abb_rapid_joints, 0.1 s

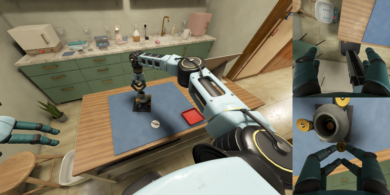R joints 94 27 -106 51 -78 81 142, 618 -245 120, 0 1 -100, 49 87 0, 18, tips 19 -17 130, 19 18 131, -19 6 127, -19 -6 127. L joints 129 63 -103 126 -63 98 -27, 353 213 295, 0 0 -100, 0 -100 0, 112, tips 19 66 131, 19 -66 131, -19 -66 131, -19 66 131. Torso joints 744. Base. Head -28 47. Camera 126 -38 584, 60 -33 -73, -47 -88 0
T_ROB_R: MoveAbsJ [94.0,27.2,-105.8,51.2,-78.0,81.3,142.0], vmax, fine, tool0;
T_ROB_R: g_MoveTo 18.1;
T_ROB_R: Set_thumb [18.7,-16.8,130.1];
T_ROB_R: Set_index [18.6,17.5,130.6];
T_ROB_R: Set_middle [-18.6,6.4,126.7];
T_ROB_R: Set_ring [-18.6,-5.8,127.1];
T_ROB_L: MoveAbsJ [129.2,63.0,-102.6,125.8,-62.6,98.1,-27.1], vmax, fine, tool0;
T_ROB_L: g_MoveTo 111.7;
T_ROB_L: Set_thumb [18.6,66.1,131.0];
T_ROB_L: Set_index [18.6,-66.1,131.1];
T_ROB_L: Set_middle [-18.6,-66.1,131.1];
T_ROB_L: Set_ring [-18.6,66.1,131.0];
Set_torso [743.5];
Set_base [0.0,0.0,0.0];
Set_head [-28.3,46.5];

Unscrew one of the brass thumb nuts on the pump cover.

T_ROB_R: MoveAbsJ [93.3,25.9,-104.4,50.6,-79.5,81.6,112.2], vmax, fine, tool0;
T_ROB_R: g_MoveTo 3.4;
T_ROB_R: Set_thumb [18.7,-5.4,126.2];
T_ROB_R: Set_index [18.6,-1.8,123.1];
T_ROB_R: Set_middle [-18.6,-2.5,123.7];
T_ROB_R: Set_ring [-18.6,2.6,123.4];
T_ROB_L: MoveAbsJ [129.3,63.0,-102.5,125.9,-62.6,98.1,-27.1], vmax, fine, tool0;
Set_base [0.0,-0.1,0.0];
Set_head [-28.2,46.5];
